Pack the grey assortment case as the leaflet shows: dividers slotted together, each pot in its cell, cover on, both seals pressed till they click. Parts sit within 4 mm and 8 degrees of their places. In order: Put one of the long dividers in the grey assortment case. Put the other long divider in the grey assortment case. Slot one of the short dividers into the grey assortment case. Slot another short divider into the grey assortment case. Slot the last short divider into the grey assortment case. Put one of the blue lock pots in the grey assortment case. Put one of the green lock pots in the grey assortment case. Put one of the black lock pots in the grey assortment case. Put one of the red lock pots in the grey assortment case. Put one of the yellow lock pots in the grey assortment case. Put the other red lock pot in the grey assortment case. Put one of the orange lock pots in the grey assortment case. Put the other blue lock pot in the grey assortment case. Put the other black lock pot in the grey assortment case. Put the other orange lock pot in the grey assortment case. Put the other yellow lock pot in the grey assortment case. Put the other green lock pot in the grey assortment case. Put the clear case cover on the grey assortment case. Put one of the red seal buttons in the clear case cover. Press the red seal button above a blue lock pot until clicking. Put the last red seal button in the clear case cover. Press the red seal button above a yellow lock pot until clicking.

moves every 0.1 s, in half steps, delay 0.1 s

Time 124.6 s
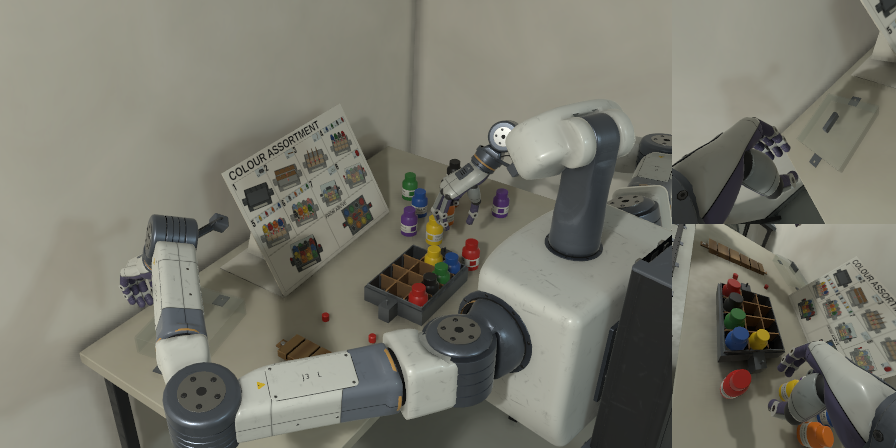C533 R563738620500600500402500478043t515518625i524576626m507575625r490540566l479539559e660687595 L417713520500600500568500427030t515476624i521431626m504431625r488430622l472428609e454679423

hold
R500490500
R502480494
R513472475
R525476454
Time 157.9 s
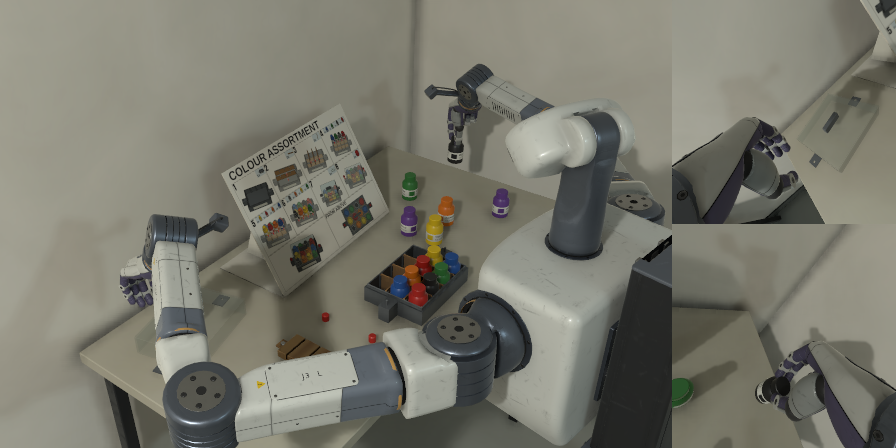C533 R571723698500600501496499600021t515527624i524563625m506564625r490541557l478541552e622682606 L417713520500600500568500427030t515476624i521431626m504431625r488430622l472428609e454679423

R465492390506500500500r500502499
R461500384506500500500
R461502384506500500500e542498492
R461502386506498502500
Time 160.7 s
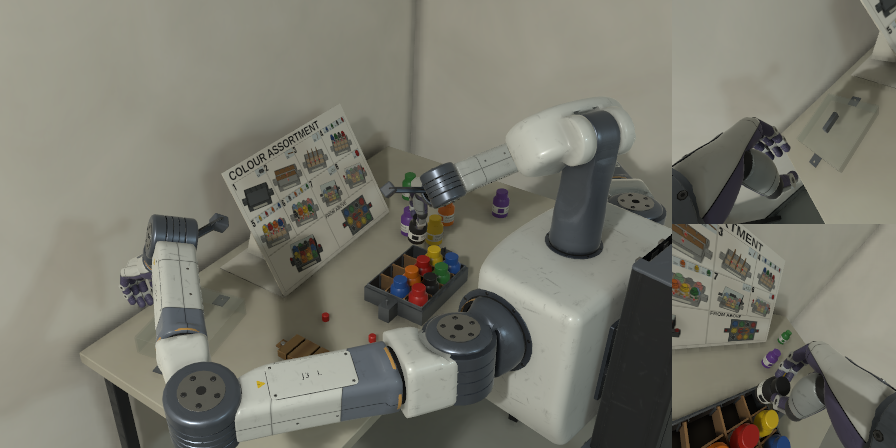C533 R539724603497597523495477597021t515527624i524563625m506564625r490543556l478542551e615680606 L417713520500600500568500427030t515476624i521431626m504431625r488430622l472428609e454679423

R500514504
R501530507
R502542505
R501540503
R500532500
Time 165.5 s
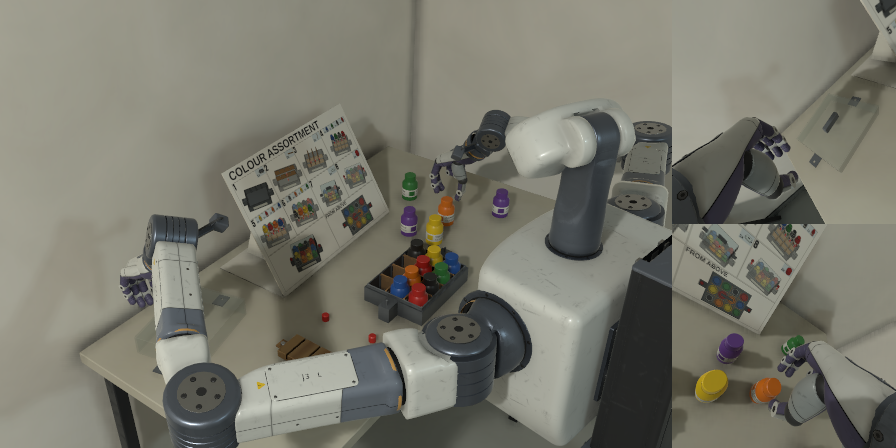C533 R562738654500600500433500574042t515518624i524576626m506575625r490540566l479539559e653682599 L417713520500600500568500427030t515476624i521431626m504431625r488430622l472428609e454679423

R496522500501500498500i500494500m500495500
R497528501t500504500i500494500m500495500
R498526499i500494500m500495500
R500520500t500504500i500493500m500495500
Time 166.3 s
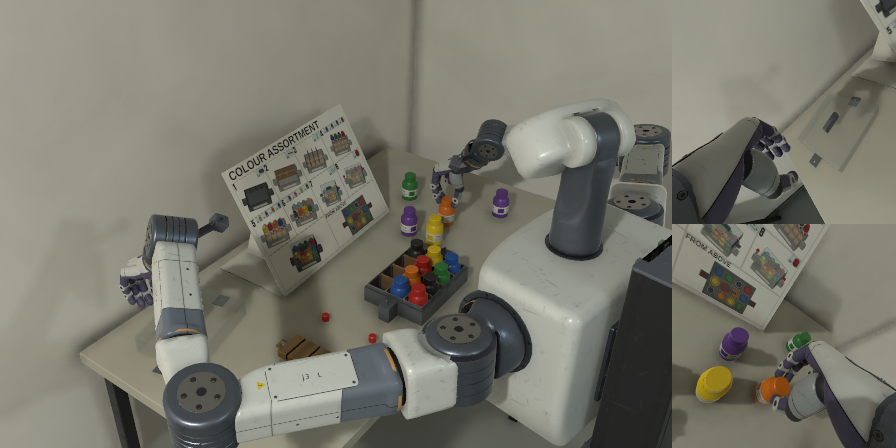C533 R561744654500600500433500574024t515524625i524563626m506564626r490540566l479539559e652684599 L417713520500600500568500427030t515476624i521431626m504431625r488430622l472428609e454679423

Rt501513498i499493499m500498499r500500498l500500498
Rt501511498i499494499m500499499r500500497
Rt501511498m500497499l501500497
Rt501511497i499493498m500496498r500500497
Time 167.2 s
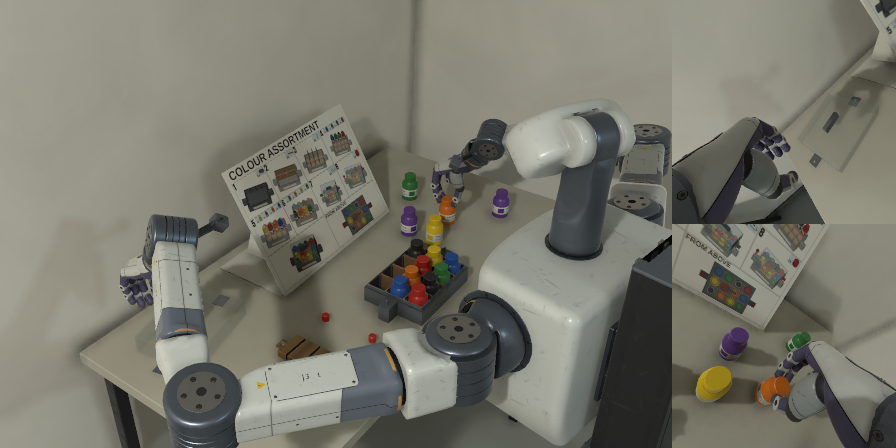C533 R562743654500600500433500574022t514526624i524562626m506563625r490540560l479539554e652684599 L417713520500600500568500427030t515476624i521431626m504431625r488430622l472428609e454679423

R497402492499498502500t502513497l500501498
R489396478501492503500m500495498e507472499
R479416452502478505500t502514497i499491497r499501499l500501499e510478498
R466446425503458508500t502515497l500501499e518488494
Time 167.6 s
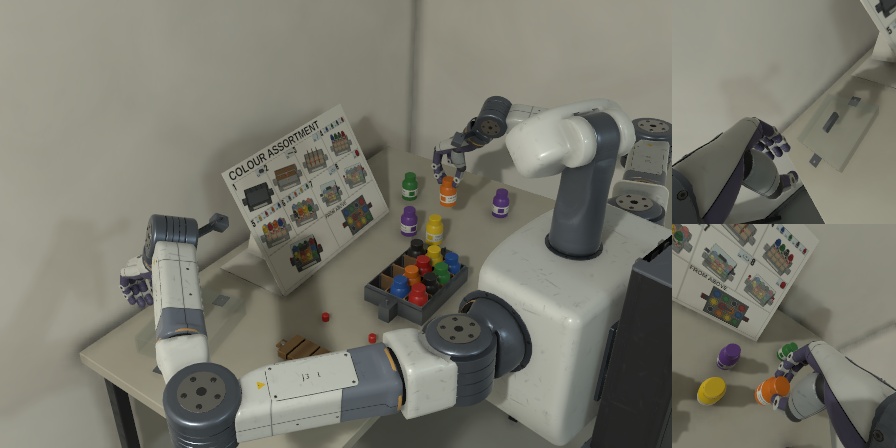C533 R560725651499600501430499572022t514526624i524562626m506563625r490541557l479541552e654679598 L417713520500600500568500427030t515476624i521431626m504431625r488430622l472428609e454679423

R458478403504444510500r499501499e521500491
R453494394505438513500r500501499e516502494
R451500389504438512500
R452502387504438512500
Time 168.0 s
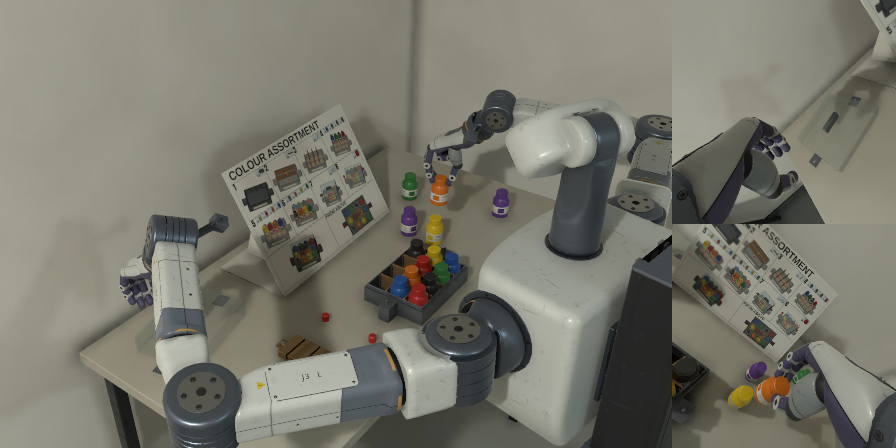C533 R553720636493600503412492547021t514526625i525562626m506563625r490542556l478542551e656679597 L417713520500600500568500427030t515476624i521431626m504431625r488430622l472428609e454679423

R450502386503438514500
R449502388503438514500
R450502391504440512500
R453502398504444512500
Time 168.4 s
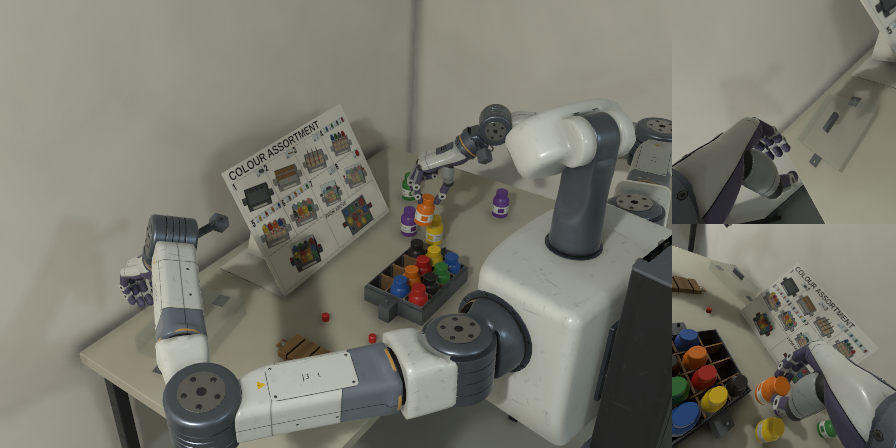C533 R544720614484599501402484509021t514526625i525562626m506563625r490542556l478542551e656681597 L417713520500600500568500427030t515476624i521431626m504431625r488430622l472428609e454679423

R464506420502456510500
R479516450501472507500e484506506
R491520479
R498516495
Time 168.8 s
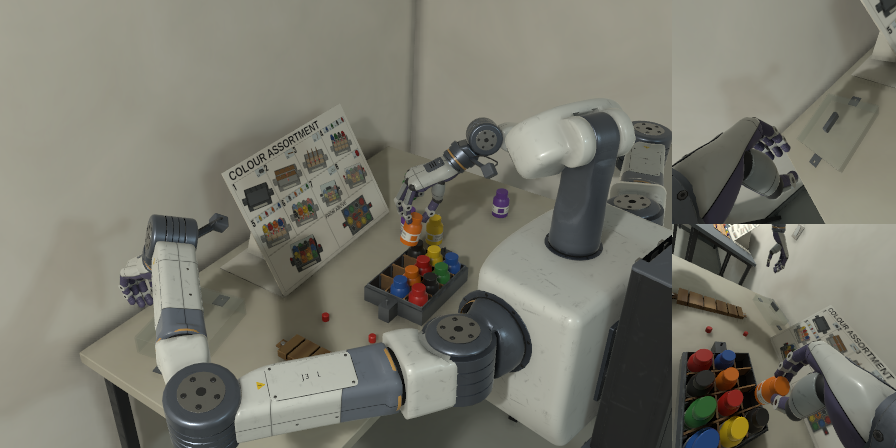C533 R536721598478598497405478479021t514526625i525562626m506563625r490542556l478542551e651683600 L417713520500600500568500427030t515476624i521431626m504431625r488430622l472428609e454679423

R498508499t503515496i498491497r500501500
R500504500
R500502500
hold
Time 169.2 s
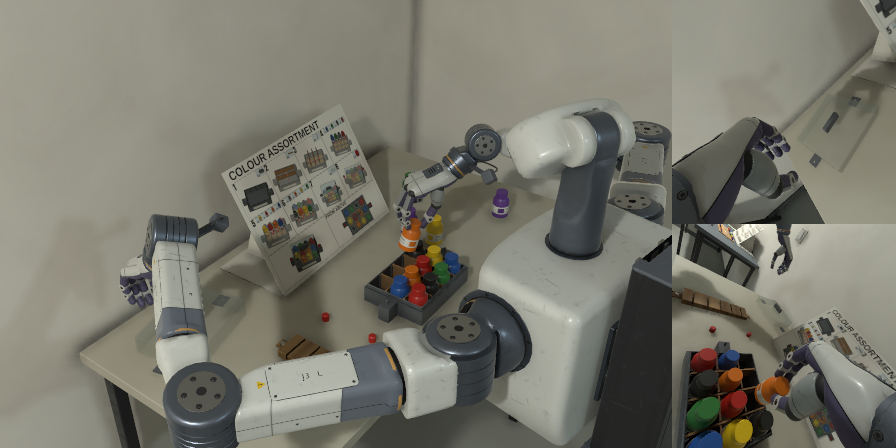C533 R536723598477597497405477478021t515526624i524562626m506563625r490543556l478542551e651683600 L417713520500600500568500427030t515476624i521431626m504431625r488430622l472428609e454679423

hold
hold
R493516501496500500500
R488532502
R489544500496500500500
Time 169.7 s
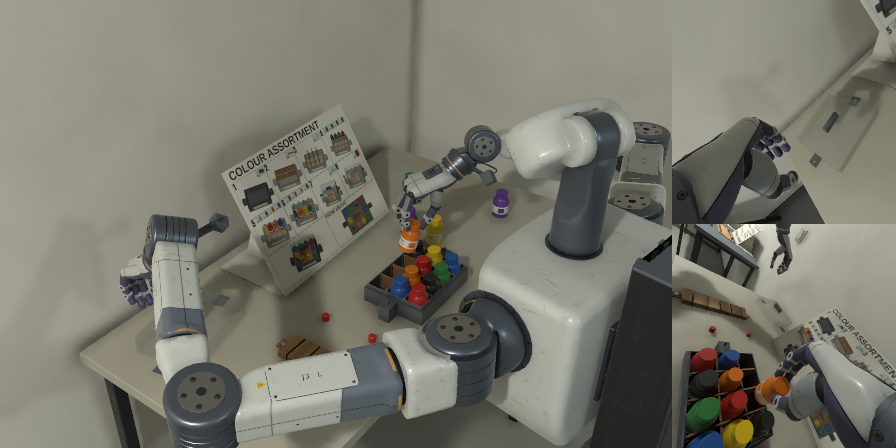C533 R535725598477597496405477478021t515526624i524562626m506563625r490543556l478542551e651683600 L417713520500600500568500427030t515476624i521431626m504431625r488430622l472428609e454679423

R496540500
R500532500
R502522501
R506512500
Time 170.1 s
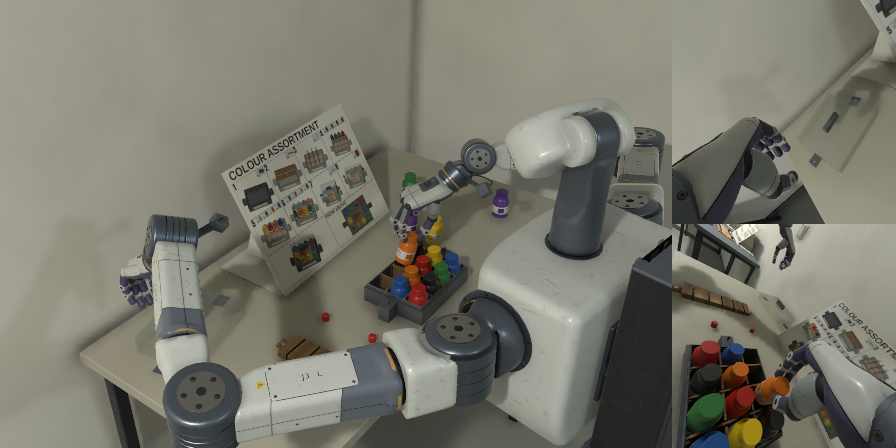C533 R535732598477597495405477479021t515526624i524562626m506563625r490543556l478542551e649686600 L417713520500600500568500427030t515476624i521431626m504431625r488430622l472428609e454679423

R511508500
R511506500
R504508502499500497500
R489514500501500487500
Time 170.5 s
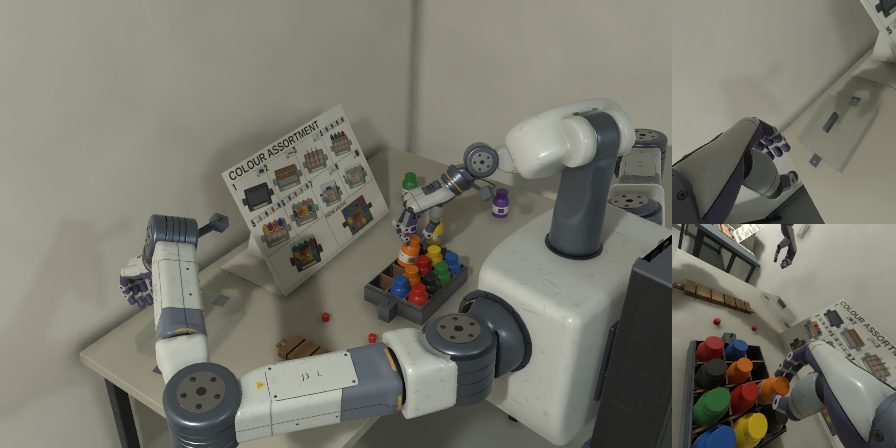C533 R536734598477597495405477479021t515526624i524562626m506563625r490543556l478542551e650687599 L417713520500600500568500427030t515476624i521431626m504431625r488430622l472428609e454679423

R477524497504500476500
R471530497505500467500
R475532498505500467500e431488521
R486526498505500478500
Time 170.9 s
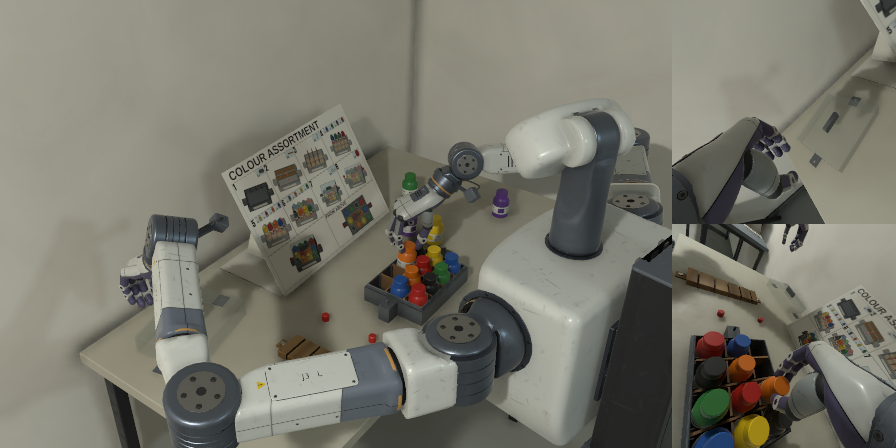C533 R533739598493600496403492478021t515526624i524562626m506563625r490543556l478542551e643687602 L417713520500600500568500427030t515476624i521431626m504431625r488430622l472428609e454679423

R494522498
R500516500
R500510500
R500506500i498489497m500496499
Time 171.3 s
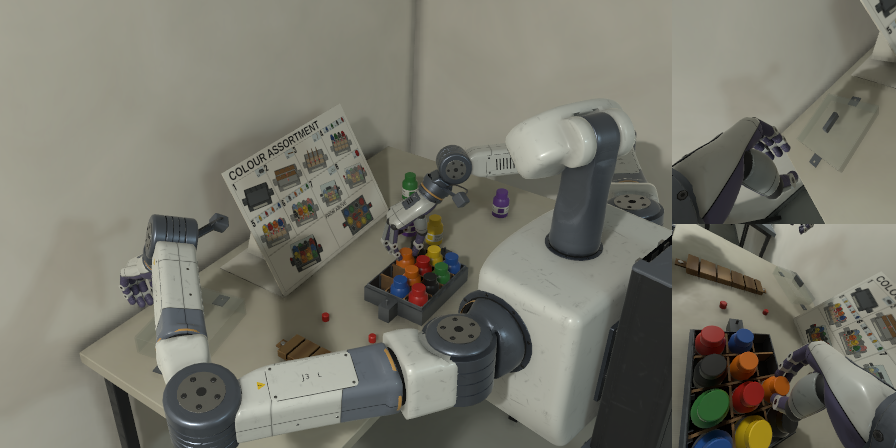C533 R532743597499600498402499478021t515526624i524562626m506563625r490543556l478542551e636686604 L417713520500600500568500427030t515476624i521431626m504431625r488430622l472428609e454679423

hold
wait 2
R500502500t502511498i498492498m500497499
R500500500t501504499i499497499m500499499
R500492500t500499500i500501500m500501500
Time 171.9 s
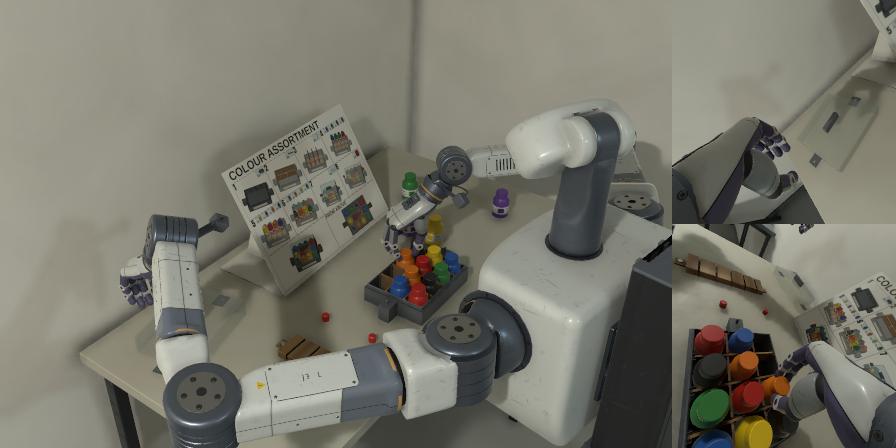C533 R532743597499600498402499478022t515526624i524562626m506563625r490543556l478542551e636686604 L417713520500600500568500427030t515476624i521431626m504431625r488430622l472428609e454679423

R500484500t500497500i500503500m500503500
R501474503t500495500i500505500m500505500
R504466506t500490500i500514499m500511500r500498503l500500503
R515458526t500493500i500511499m500509500r500497504l500499503
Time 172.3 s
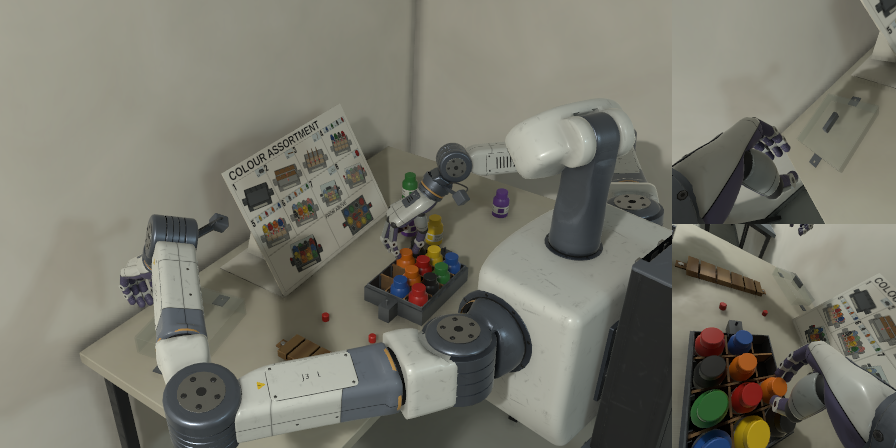C533 R532741597499600498402499478028t515523625i524566626m506566625r490543556l478542551e637685604 L417713520500600500568500427030t515476624i521431626m504431625r488430622l472428609e454679423

R531458552t500498500i500506500r500498507l501498506
R547470580l500499503
R555486597501500498500r500500504l500500503
R560498605r500500502l500500502e530498491
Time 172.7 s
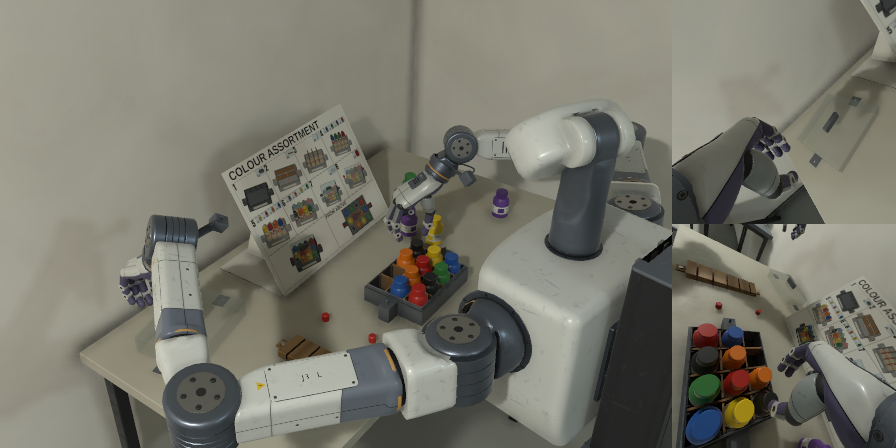C533 R537733606499600498402499478043t515517625i524576626m507575625r490540563l478540556e641683603 L417713520500600500568500427030t515476624i521431626m504431625r488430622l472428609e454679423

R560502605503500499500r500500502e525494493
R558506600
R551512586r500500501l500500501
R533520557
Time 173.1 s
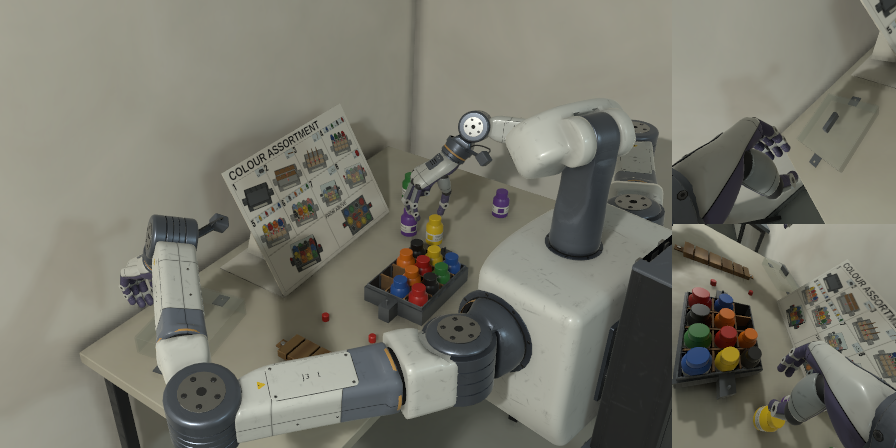C533 R548733626500600499402499478042t515518625i524575626m507575625r490540565l478540558e646683602 L417713520500600500568500427030t515476624i521431626m504431625r488430622l472428609e454680423

R516528528
R505524509503500499500l501499501
R500512500
hold
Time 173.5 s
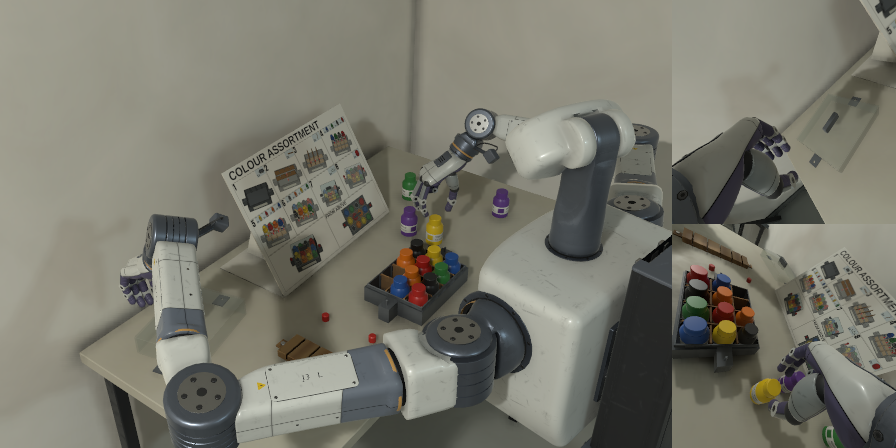C533 R552737633500600499402500478042t515518625i524575626m507575625r490540566l478539559e646685601 L417713520500600500568500427030t515476624i521431626m504431625r488430622l472428609e454679423

hold
R500502500
hold
hold
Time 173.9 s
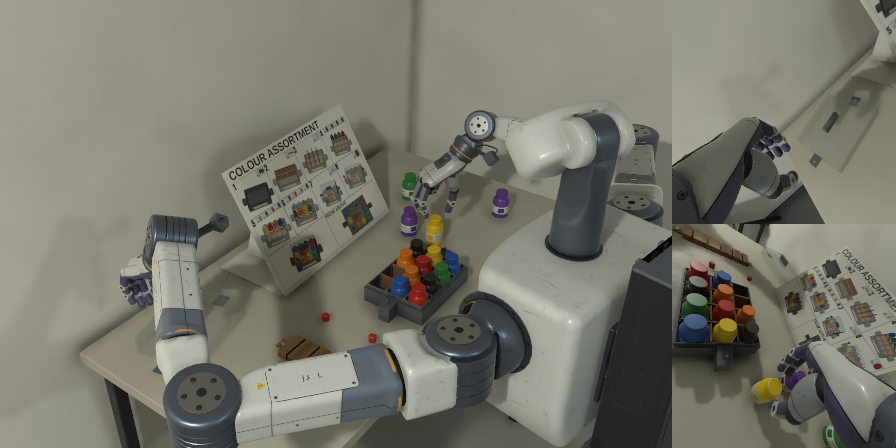C533 R553738633500600500402500478042t515518625i524575626m507575625r490540566l479539560e646685601 L417713520500600500568500427030t515476624i521431626m504431625r488430622l472428609e454680423

R498504499t500506500i500493500m500495500
R497512501
R497522501t500506500i500493500m500495500
R497528501t500505500i500493500m500495500
R498526499t500505500i500493500m500495500
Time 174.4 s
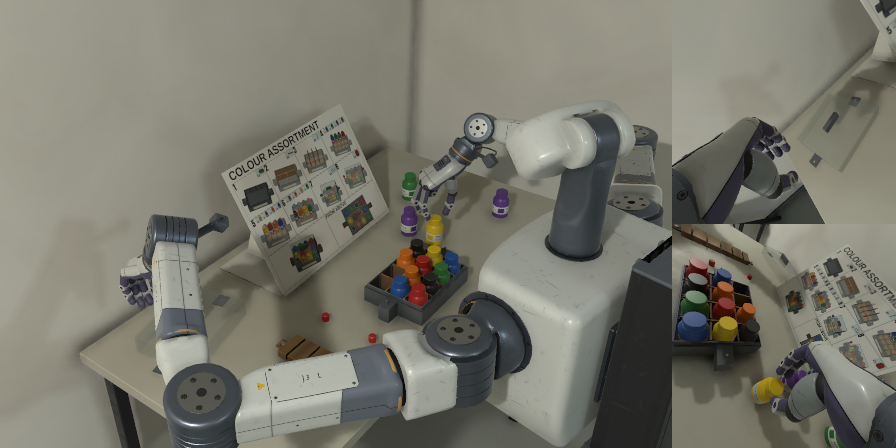C533 R552741633500600500402500478030t515524625i524568626m506570625r490540566l479539560e645686601 L417713520500600500568500427030t515476624i521431626m504431625r488430622l472428609e454680423

R500520500t500505500i500493500m500495500
R500512500t500500499i499498499m500495500
Ri499499499m500495500
Rt501507499i499494499m500499500
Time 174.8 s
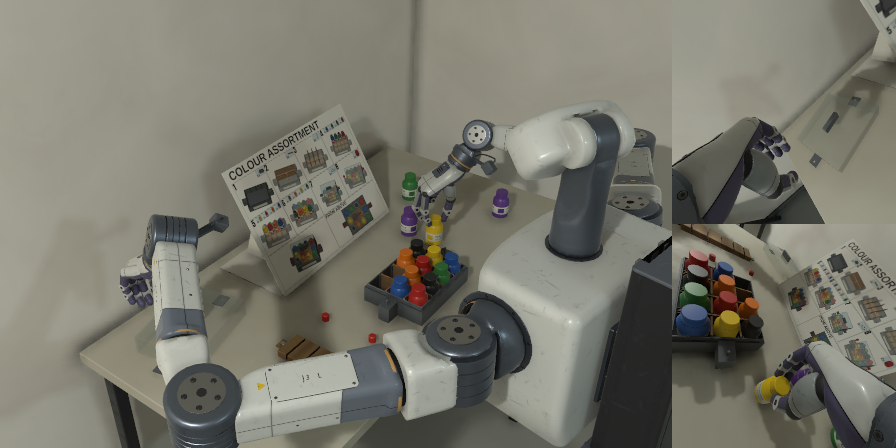C533 R552744633500600500402500478024t514525625i524564626m506565626r490540566l479539560e645687601 L417713520500600500568500427030t515476624i521431626m504431625r488430622l472428609e454679423

Rt501513498i499492499m500498499r500500498l500501498
Rt501515497i499492498m500497498r500500497l501500497
Rt501515496i499491497m500496497l501500497
Rt502515496m499495497r500500497l501500497
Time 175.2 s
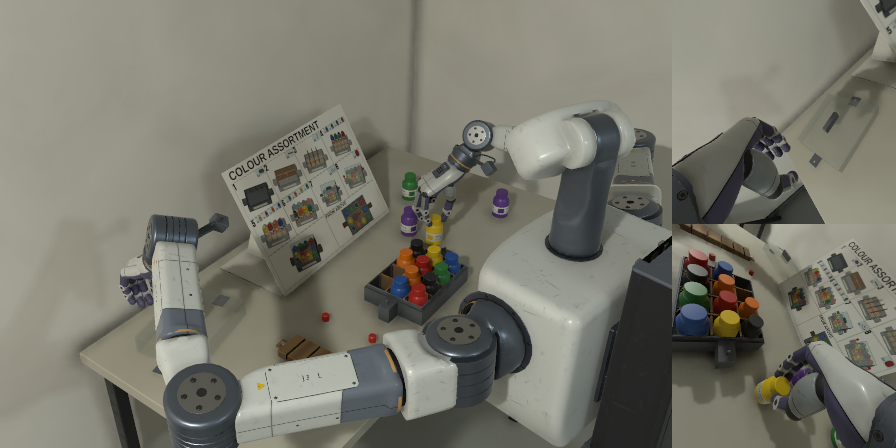C533 R552744633500600500402500478022t514526625i524563626m507564625r490540564l479539558e645687601 L417713520500600500568500427030t515476624i521431626m504431625r488430622l472428609e454680423

Rr500500497
Rr500500497l500500498
R500494500t503515496i498491497r500500497l500500498
R500482500m500494498l500500498
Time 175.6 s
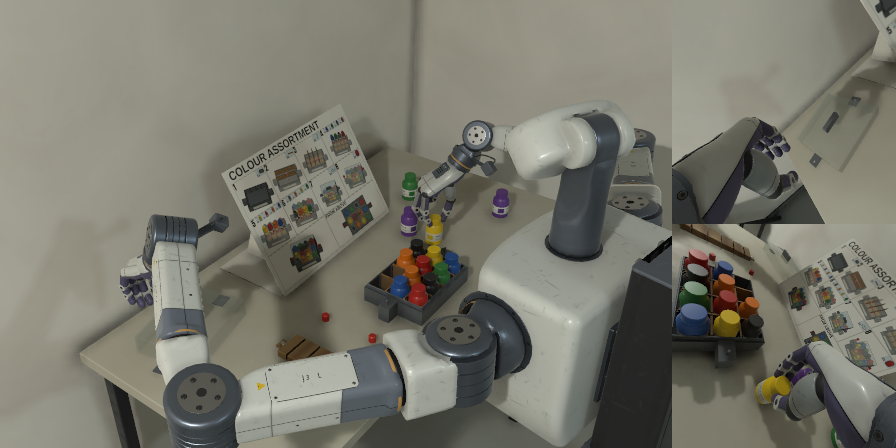C533 R552744633500600500402500478021t514527624i525562626m506564625r490540561l479539555e645687601 L417713520500600500568500427030t515476624i521431626m504431625r488430622l472428609e454680423

R499456502t503516496i498490497r500501497l500501498
R499426502l500501498
R497404492e501466503
R489394478499500502500i497490497r499501499l500501499e504464500
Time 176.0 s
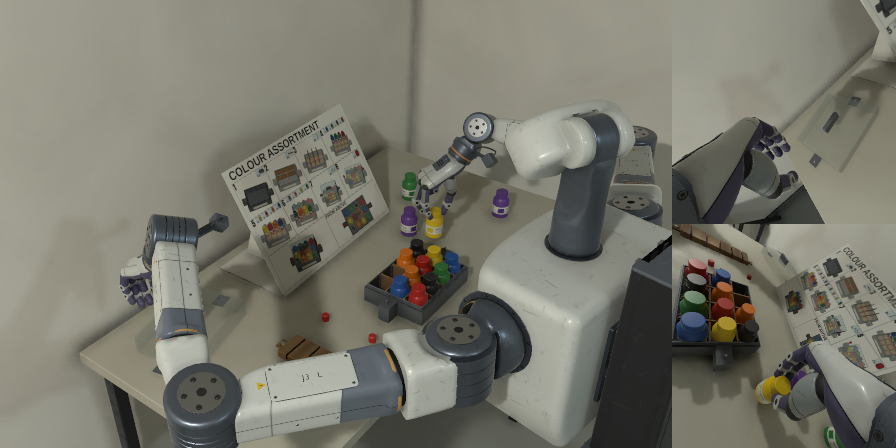C533 R552735633500600500402500478021t514527624i525562626m506564625r491541557l479540552e646684601 L417713520500600500568500427030t515476624i521431626m504431625r488430622l472428609e454680423

R477412451498500506500e507472499
R460444425497500512500e510486498
R450478401496500514500r500502499l500501499
R445494393498500516500
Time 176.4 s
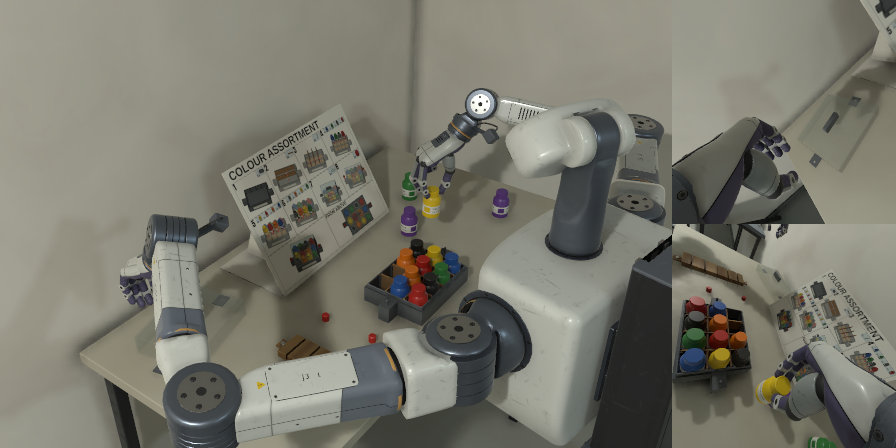C533 R548721625496600500402496478021t514527624i524563626m506564625r490541557l478541551e647680601 L417713520500600500568500427030t515476624i521431626m504431625r488430622l472428609e454679423

R446500391498500516500
R447502393497498518500
R448502396498498516500
R451500404498498516500e482500506
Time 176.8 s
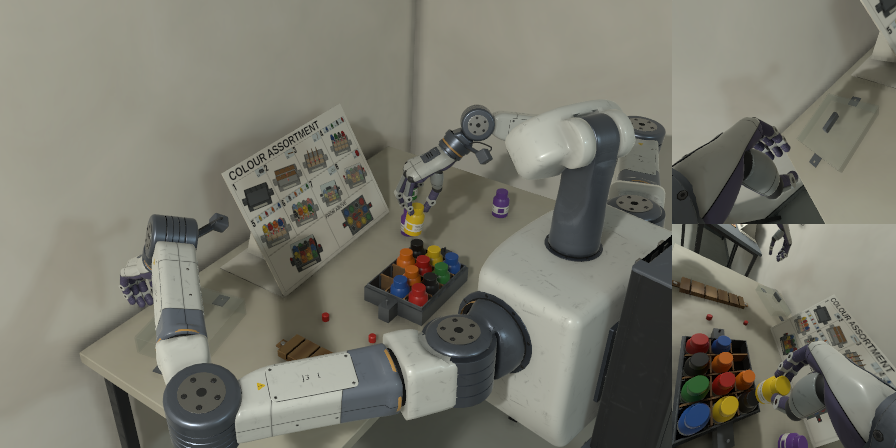C533 R536720602485599498404484478021t514527624i524563626m506564625r490543556l478542551e646682601 L417713520500600500568500427030t515476624i521431626m504431625r488430622l472428609e454680423

R461506421497500512500
R477514451
R489520478498500504500
R496516494
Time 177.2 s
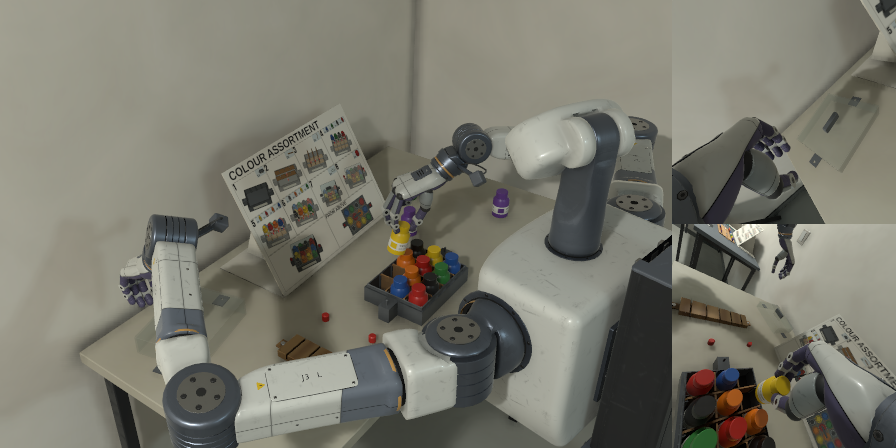C533 R529721590478598497405478478021t514527624i524563626m506564625r490543556l478542551e644682602 L417713520500600500568500427030t515476624i521431626m504431625r488430622l472428609e454679423

R500510500
R500506500
hold
hold
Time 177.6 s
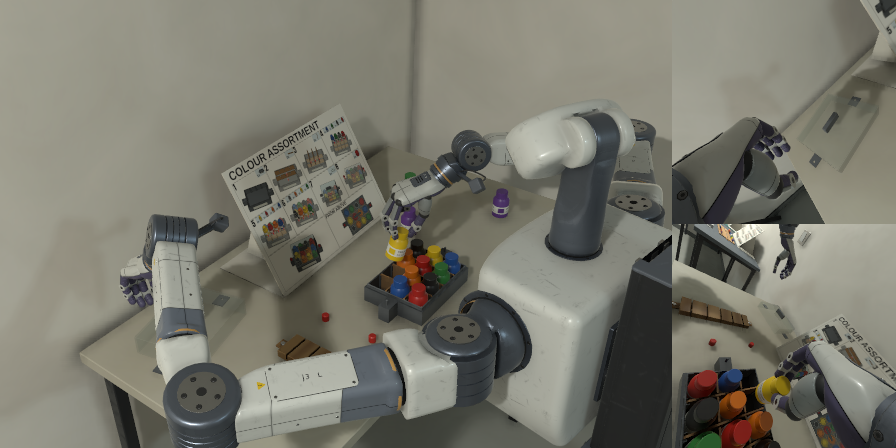C533 R529724589477597496405477478021t514527624i524563626m506564625r490543556l478542551e644683602 L417713520500600500568500427030t515476624i521431626m504431625r488430622l472428609e454679423

hold
hold
R496516498498500499500
R494530498496500498500
R494542498
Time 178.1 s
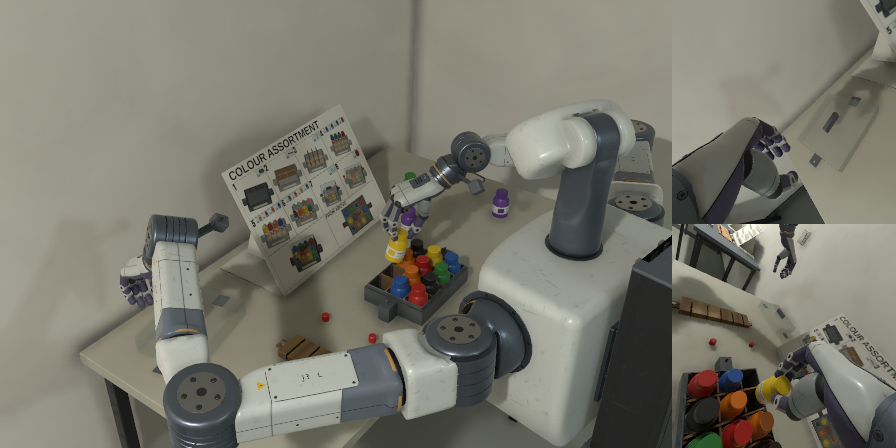C533 R528725589478597496405477478021t514527624i524563626m506564625r490543556l478542551e644683602 L417713520500600500568500427030t515476624i521431626m504431625r488430622l472428609e454679423

R497540501
R500532500
R502522501
R506514500
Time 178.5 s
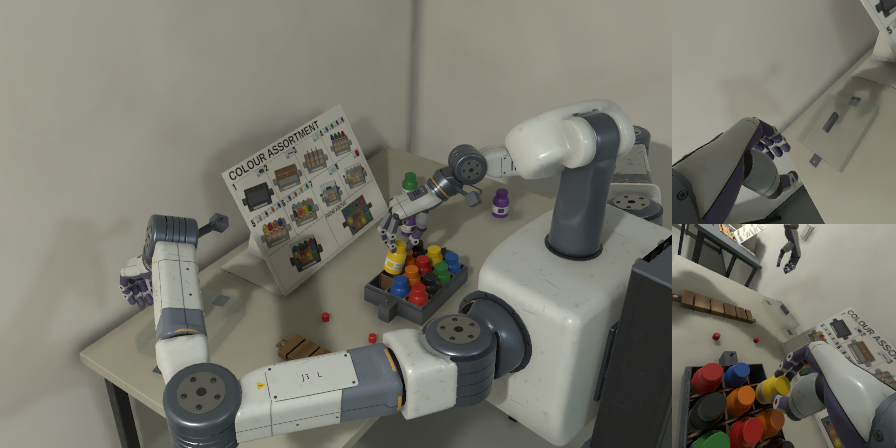C533 R528733589478597495405478478021t514527624i524563626m506564625r490543556l478542551e643686602 L417713520500600500568500427030t515476624i521431626m504431625r488430622l472428609e454679423

R512508503
R510506502
R503508499
R488516497501500487500
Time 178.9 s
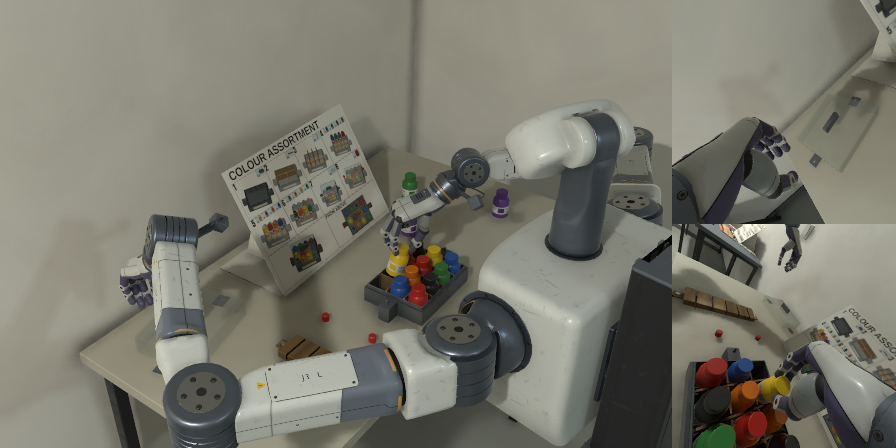C533 R529734589478597495405477478021t514527624i524563626m506564625r490543556l478542551e644686602 L417713520500600500568500427030t515476624i521431626m504431625r488430622l472428609e454679423

R477524497504502476500
R471528497505502467500t501516496i498489497
R475530498505500467500e428484516
R486528498503500477500e449492509
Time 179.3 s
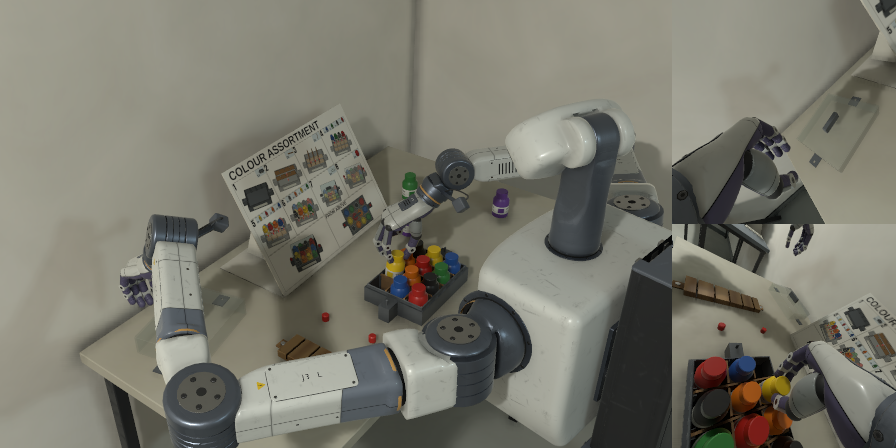C533 R526740588496600497402495479021t513527624i524562626m506564625r490543556l478542551e632686605 L417713520500600500568500427030t515476624i521431626m504431625r488430622l472428609e454679423

R494522500e477500503
R501516498e496504500
R502510501e498506499
R500504500e500500500
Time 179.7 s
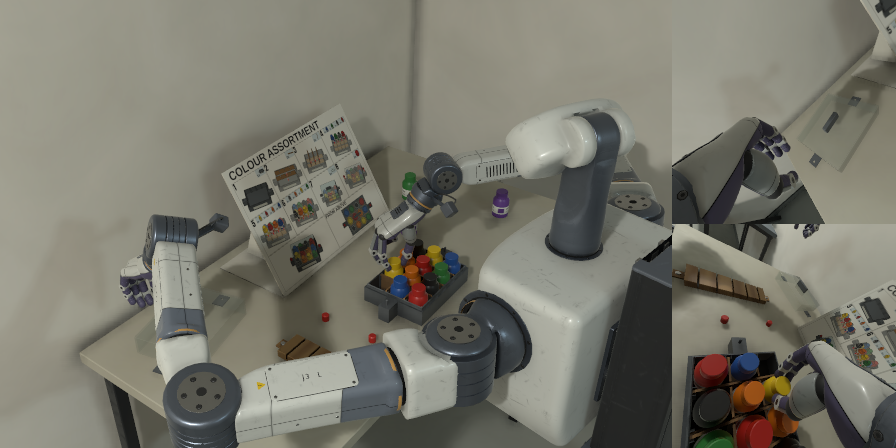C533 R525743588500600498402500479021t513527624i524562626m506564625r490543556l478542551e629686605 L417713520500600500568500427030t515476624i521431626m504431625r488430622l472428609e454679423

Re500500500
hold
Rt504516496
hold
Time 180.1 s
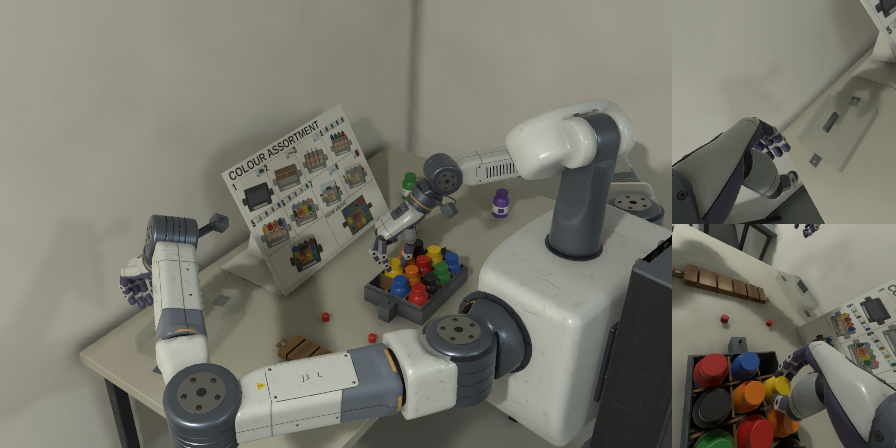C533 R525743588500600498402500479021t513527624i524562626m506564625r490543556l478542551e629686605 L417713520500600500568500427030t515476624i521431626m504431625r488430622l472428609e454679423

Rt502508498i499495498m500497499
Rt499500500i500499500m500500501
R500496500t499498500i500502500m500502500
R500488500t500496500i500504500m500504500
